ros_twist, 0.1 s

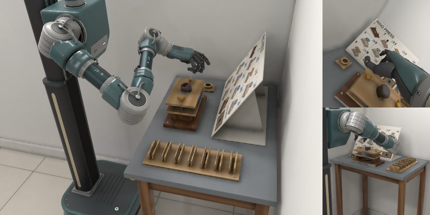R 451 131 934, 31 9 -95, 90 27 32, 26, tips 64 62 101, 18 121 113, 1 84 126, -13 59 111, -23 45 87. Base. Camera 730 -985 1540, -29 77 -56, 95 32 -5

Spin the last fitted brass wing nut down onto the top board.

twist: {linear: {x: 0.000, y: 0.000, z: 0.000}, angular: {x: 0.00, y: 0.00, z: 0.00}}
gripper: {position: 0.028}
thumb: {thumb_x: -0.048, thumb_y: 0.026, thumb_z: -0.007}
index: {index_x: 0.016, index_y: -0.007, index_z: 0.003}
middle: {middle_x: 0.026, middle_y: -0.026, middle_z: 0.029}
ring: {ring_x: 0.004, ring_y: 0.016, ring_z: -0.015}
little: {little_x: -0.013, little_y: 0.058, little_z: -0.045}
cmd_vel: {linear: {x: 0.000, y: 0.000}, angular: {z: 0.00}}
